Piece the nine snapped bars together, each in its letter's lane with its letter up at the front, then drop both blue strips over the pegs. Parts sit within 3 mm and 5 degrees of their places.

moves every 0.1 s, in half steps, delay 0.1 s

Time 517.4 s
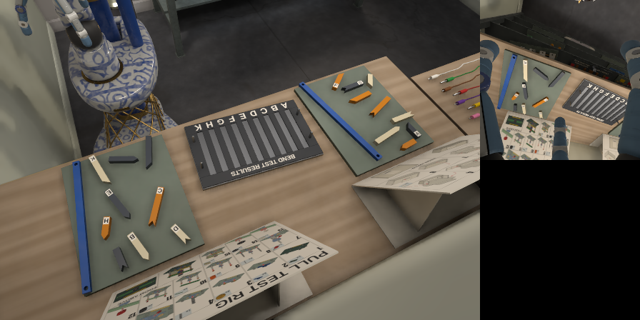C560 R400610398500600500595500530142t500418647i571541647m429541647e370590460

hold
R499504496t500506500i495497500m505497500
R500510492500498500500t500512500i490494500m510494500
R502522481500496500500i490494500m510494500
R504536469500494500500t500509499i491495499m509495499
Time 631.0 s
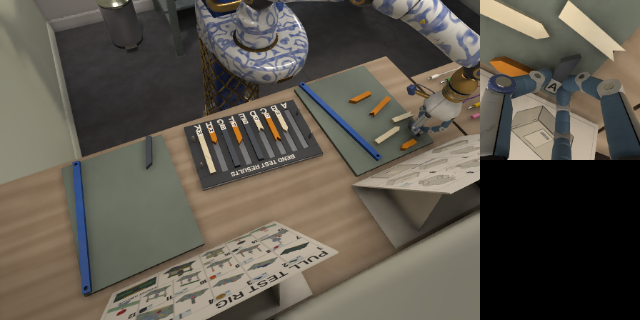C560 R635678382497600499588503548009t500482645i506508641m495508641e569596421

R480456504500518500500
R464468505500532500500
R447482509500552500500
R431494510500568502500
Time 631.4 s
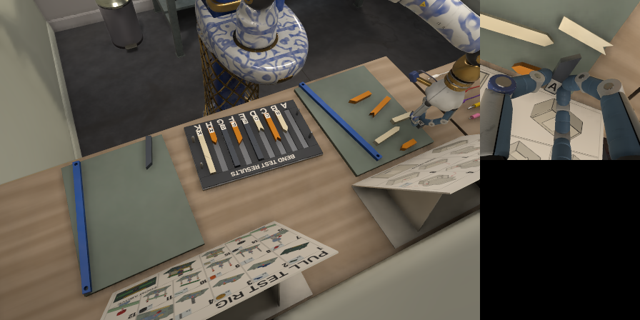C560 R630670383498600499595503531009t500482645i506508641m495508641e565588423

R419498515500576502500
R413498514500580500500
R411498514502582500500
R413498516502584502500
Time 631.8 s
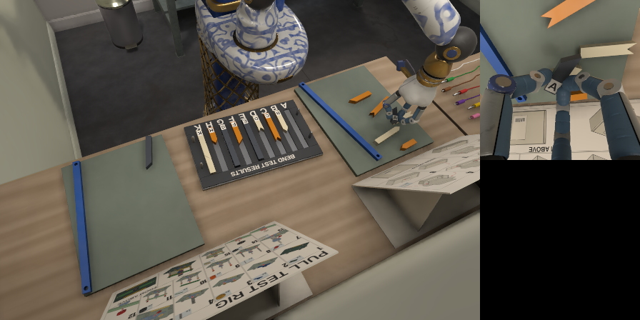C560 R612670386498600500596502472009t500482645i506508641m495508641e555574428

R413498514502584502500
R413498514502584502500
R413498514500584502500
R413500516500582502500
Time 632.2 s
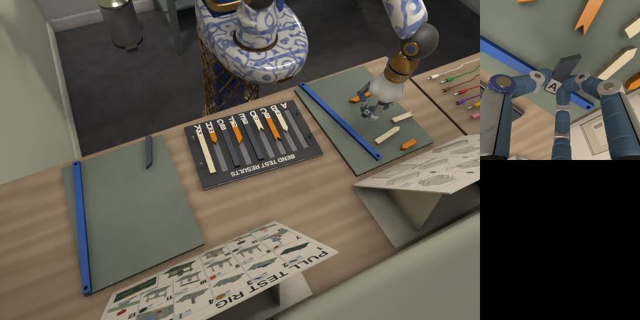C560 R592670389499600502559503420009t500482645i506508641m495508641e546564435

R411498516502582502500
R411498514502584502500
R413500514500584502500
R413500516500582502500
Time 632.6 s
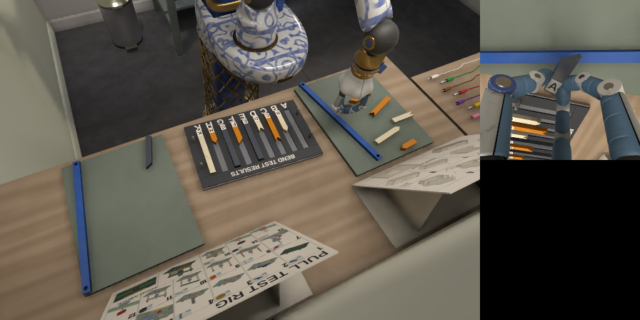C560 R573670393500600504499504400009t500482645i506508641m495508641e538557442

R413498514500582502500
R413498514500584500500
R413500516500582500500
R417502515500578502500
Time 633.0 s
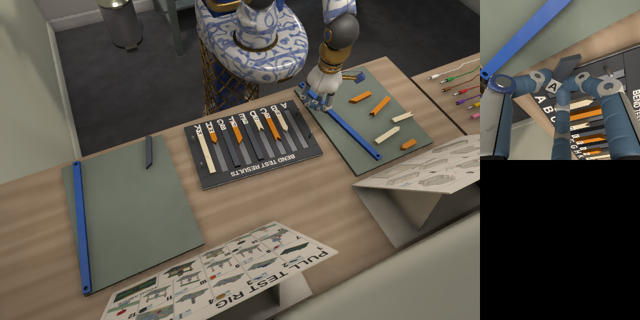C560 R553670396503600502439504421009t500482645i506508641m495508641e530552448

R427510511502570502500
R441514510502556502500
R458514507500538502500
R475512505498524502500
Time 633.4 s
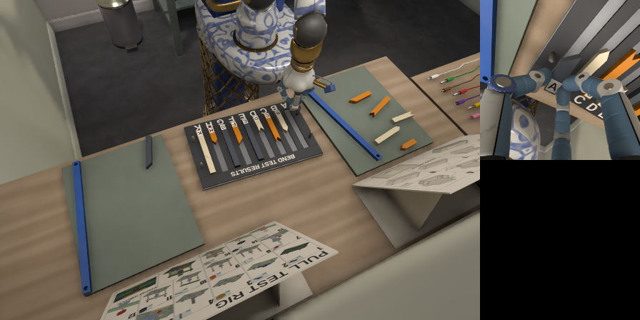C560 R538672398504600502409504459009t500482645i506508641m495508641e525550451

hold
R498502500500502500500
hold
hold
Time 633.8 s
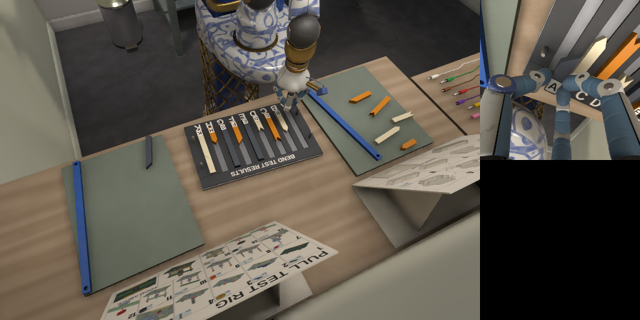C560 R536674399504600501406504466009t500482645i506508641m495508641e525550451

R504516497500500498500
R505534497499502496500
R504536497
R500528500
